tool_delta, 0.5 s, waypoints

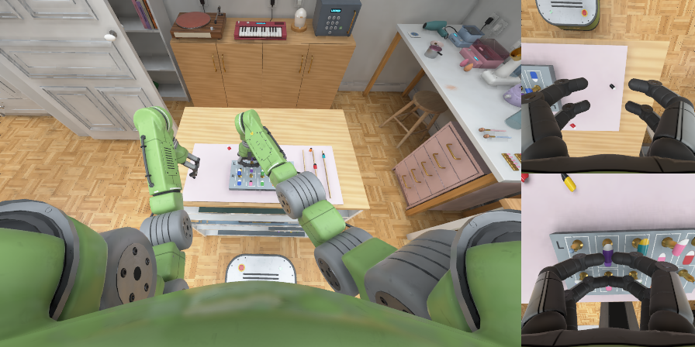R -41 716 449, 0 100 0, 100 0 -3, 8, tips 18 -11 130, 18 12 132, -18 6 130, -18 -6 130. L -301 637 360, 0 100 -8, -100 0 2, 52, tips 19 34 134, 18 -34 134, -18 -34 134, -18 34 134. Base. Camera 788, 0 88 48, 100 0 0

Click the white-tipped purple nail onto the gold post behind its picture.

R501501505500500500492t500505498i500490494m500492496r500507496 L500500500500500500499t500500500i500500500m500500500r500500500 B500500500
